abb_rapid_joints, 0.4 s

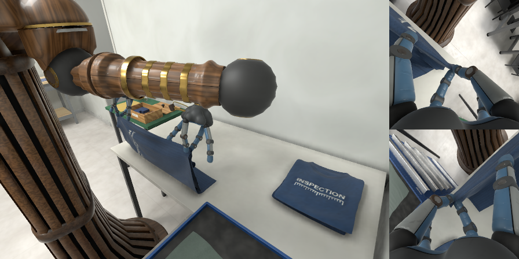R joints 62 88 -105 129 103 -96 57, 385 -282 260, -48 -9 -87, 86 16 -49, 0, tips 0 -9 180, 128 0 171, 1 10 180, -116 0 177. L joints -48 77 104 142 -100 -94 -86, 269 332 260, -48 -9 -87, -86 -16 49, 0, tips 0 7 180, 115 0 177, 0 -11 179, -116 0 177. Torso joints 440. Base. Camera 58 -861 694, 47 75 -47, 82 -57 -8
T_ROB_R: MoveAbsJ [61.8,87.5,-104.7,128.7,102.9,-96.2,57.0], vmax, fine, tool0;
T_ROB_R: g_MoveTo 0.0;
T_ROB_R: Set_thumb [0.0,-9.3,180.4];
T_ROB_R: Set_index [128.5,0.0,171.5];
T_ROB_R: Set_middle [0.7,9.6,180.1];
T_ROB_R: Set_ring [-115.6,0.0,177.3];
T_ROB_L: MoveAbsJ [-48.4,76.7,104.0,142.2,-100.0,-94.4,-86.2], vmax, fine, tool0;
T_ROB_L: g_MoveTo 0.0;
T_ROB_L: Set_thumb [0.0,7.5,180.0];
T_ROB_L: Set_index [115.3,0.0,176.9];
T_ROB_L: Set_middle [0.5,-10.7,179.3];
T_ROB_L: Set_ring [-115.6,0.0,177.1];
Set_torso [440.0];
Set_base [0.0,0.0,0.0];

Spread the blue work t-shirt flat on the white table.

T_ROB_R: MoveAbsJ [61.8,87.6,-104.7,128.7,102.9,-96.3,56.9], vmax, fine, tool0;
T_ROB_R: g_MoveTo 0.1;
T_ROB_R: Set_thumb [0.0,18.0,162.2];
T_ROB_R: Set_index [129.7,0.0,170.5];
T_ROB_R: Set_middle [0.5,-27.1,153.0];
T_ROB_R: Set_ring [-115.5,0.0,177.3];
T_ROB_L: MoveAbsJ [-48.5,76.8,103.9,142.3,-100.1,-94.4,-86.1], vmax, fine, tool0;
T_ROB_L: Set_thumb [0.0,-18.3,162.7];
T_ROB_L: Set_middle [-0.2,24.3,153.6];
T_ROB_L: Set_ring [-115.8,0.0,177.0];
